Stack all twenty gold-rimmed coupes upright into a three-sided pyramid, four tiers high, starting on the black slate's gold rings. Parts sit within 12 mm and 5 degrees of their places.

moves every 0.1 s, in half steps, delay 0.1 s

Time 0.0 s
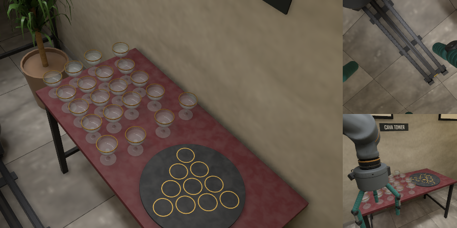C548 R311776504500600501577499564128e278680547

hold
B501500501
B503500504
B506500508
B510500512
B514499515
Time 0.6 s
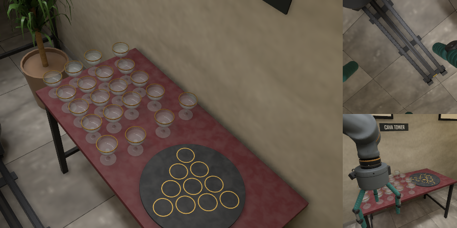C548 R314776504501600500576499565128e281680546

B517499519
B521499523
B524498527
B528498530
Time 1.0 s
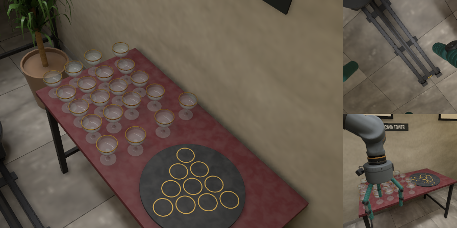C548 R326775504500600500572499570128e291680543

B531497533
B535495536
B538494540
B542492543
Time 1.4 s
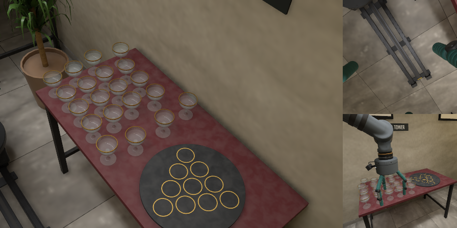C548 R345776504500600500564499577128e306680539

B546490546
B549488548
B552485550
B554482553
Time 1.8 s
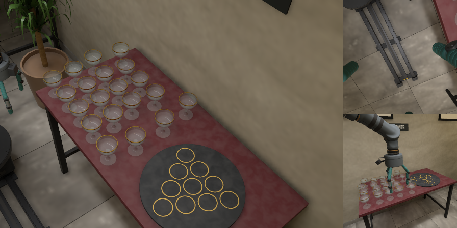C548 R370776504500600500553500585128e327680533

B557478555
B559475557
B560472558
B561468560
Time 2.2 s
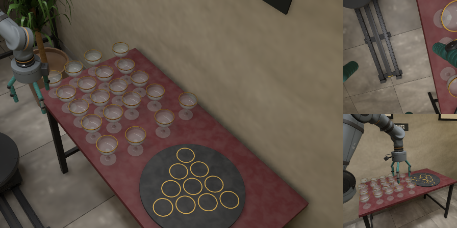C548 R397776505500600501538500593128e351680526

B561464561
B561460562
B560457563
B559453564
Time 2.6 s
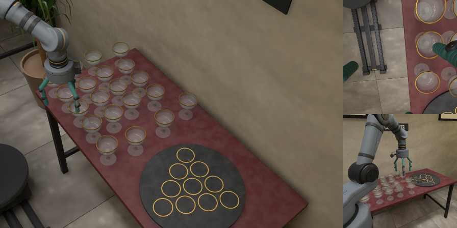C548 R424776506500600500520500598128e375680517

B557450564
B555447564
B552445563
B548444563
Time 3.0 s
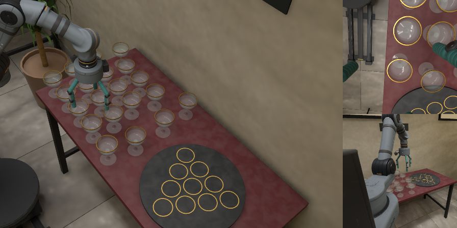C548 R448776508500600500501500600128e397680509

B544443562
B541442561
B537441560
B533442559
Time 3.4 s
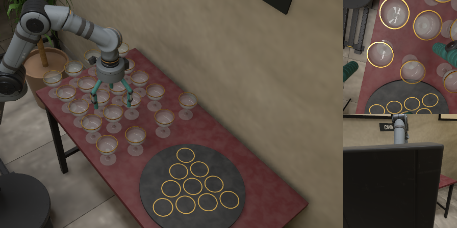C548 R466776511500600500482500598128e414680501

B530443558
B525445556
B521447553
B518449551
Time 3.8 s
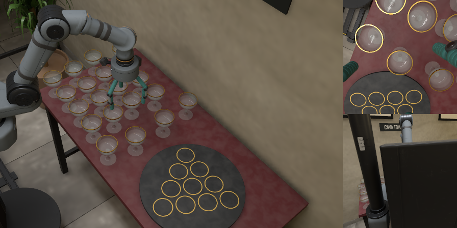C548 R476776513499600500467499595128e424680497

B515451549
B513455546
B510458543
B507461540
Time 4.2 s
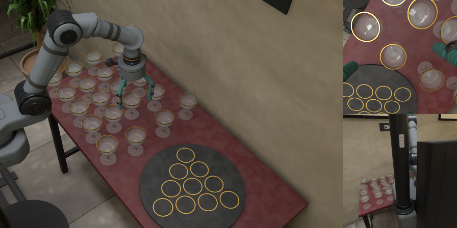C548 R482776515500600500452499588128e434680490

B506465538
B505469534
B503472531
B501476527
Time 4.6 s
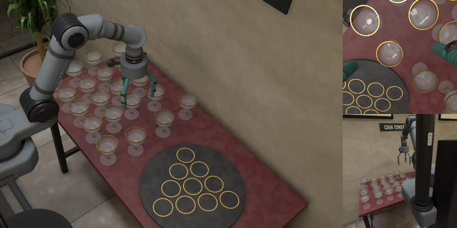C548 R483776517500600500444499583128e437680488

B501479524
B501483520
B501486516
B500489512
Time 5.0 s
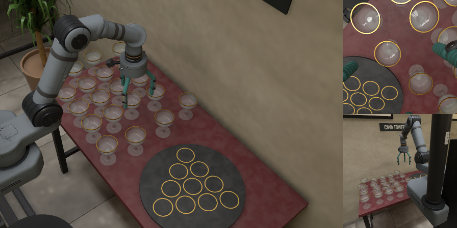C548 R482776518500600500438499578128e439680486

B499493509
B500496505
hold
hold
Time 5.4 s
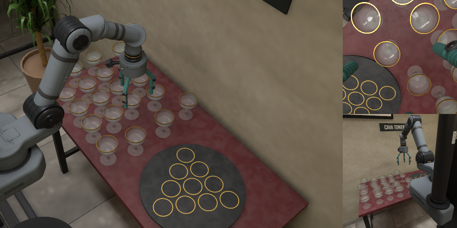C548 R482775519500600501436499577128e440680485

hold
hold
hold
R500504506502504500500
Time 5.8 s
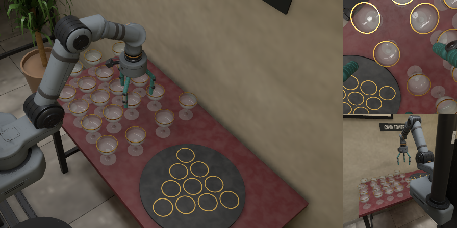C548 R482776519500600500436499577128e440680485

R499508514506512502500
R497510524508522504500
R499514534512532506500e503508516
R502518542516540507500e501510518
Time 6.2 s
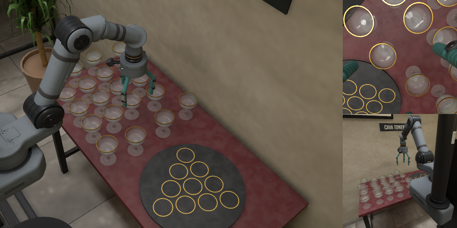C548 R482777521498600504443496582128e440680486

R504520548520548507500e503512516
R508522552522558509500e503514516
R514522552522566511500e503516516
R522522551524572511500e503518514
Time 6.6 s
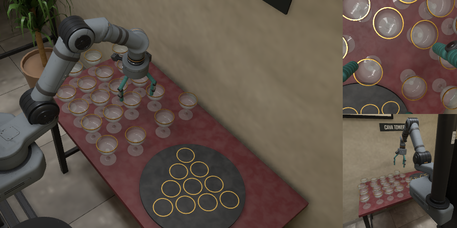C548 R483782533496598521483479596128e442684491

R530522547526578513500e500520510
R537520537526582513500e498520506
R543520524525584515500e496522502
R548520510525586515500e494522498
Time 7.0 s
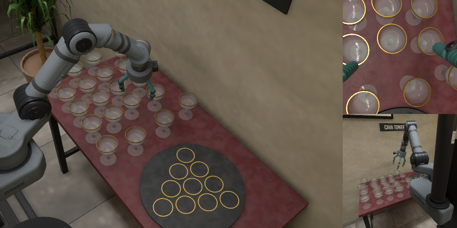C548 R490787542504592539541463584128e442689493

R552520496525584515500e492522492
R551522482523582515500e492522490
R549522470521578515500e494524488
R545522462518572513500e491520486
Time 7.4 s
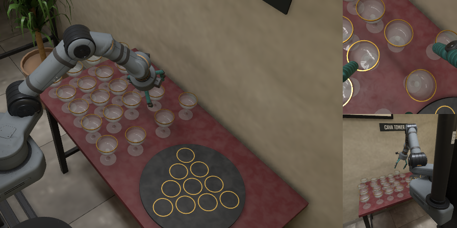C548 R501791540519586547585461536128e441694491

R537522459516566511500e487518486
R530520457514558509500e485514487
R525516459510546508500e492514488
R517514467508534506500e494510490
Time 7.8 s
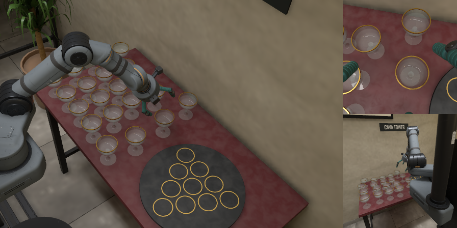C548 R508795533532583546594467493128e440697488

R511510478506524504500e498510494
R506506488502512502500e494504496
hold
hold
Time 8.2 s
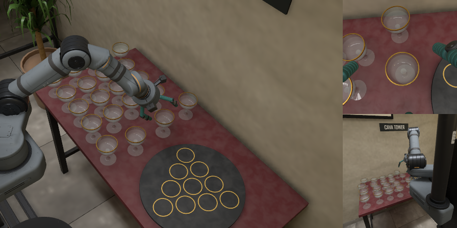C548 R511797528538582544592471474128e439699487

hold
hold
R500502500
R500514500e500512500
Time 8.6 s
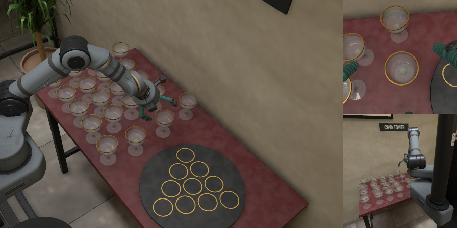C548 R511798527538582543592471474128e439699487

R500530500e502528500
R500544500e502542500
R500552500e500550500
R500548502e500548500
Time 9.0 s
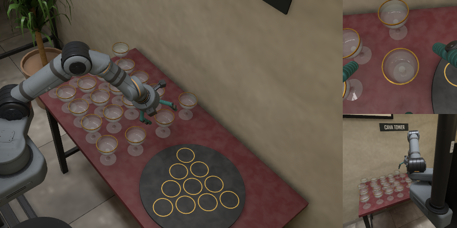C548 R511807527538582543592471474128e439708487

R498544500e500544500
R500536500e498538500
R500522500e498526498
hold
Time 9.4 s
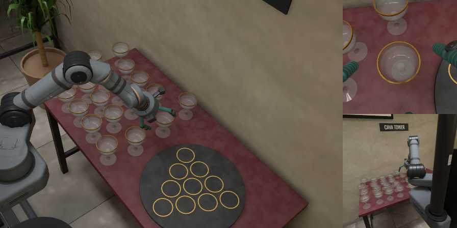C548 R511814528538582544592471474128e439715487

Re500502500
hold
hold
hold
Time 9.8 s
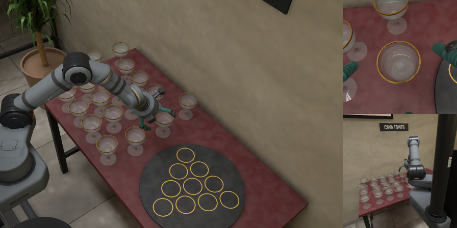C548 R510814527538582543592471474128e439716487

R513524518500500500474
R521544531
R523552533
R523544527
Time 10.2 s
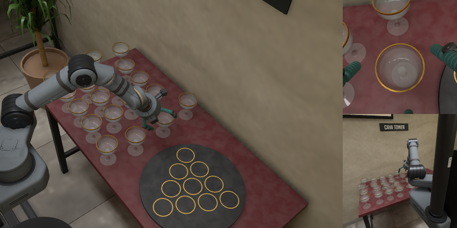C548 R514822532537582543592472475114e444722490

R515532519
R510522512
R506512506
hold
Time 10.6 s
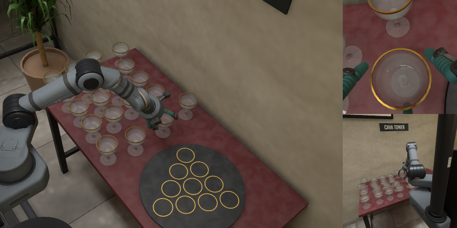C548 R517827535537582543592472475102e447726492

hold
hold
R500500500500500500475
hold
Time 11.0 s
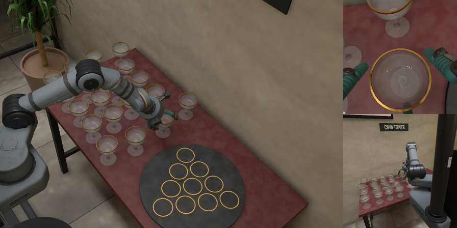C548 R517827535538582543592471474102e447727492

hold
hold
R500500500
hold
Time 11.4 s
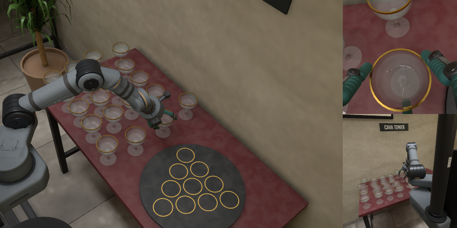C548 R517827535537582544592471474091e447727492

R500496500
R500476500
R506454496
R521442475
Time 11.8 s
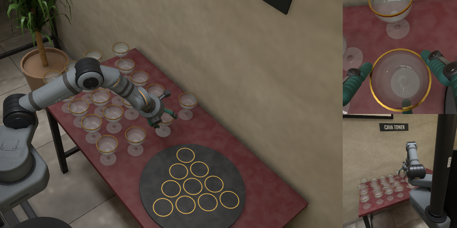C548 R517823535538582543592471474090e446726492

R538444453500502500500
R555458430500508502500
R565476420502512500500
R571490415502516500500
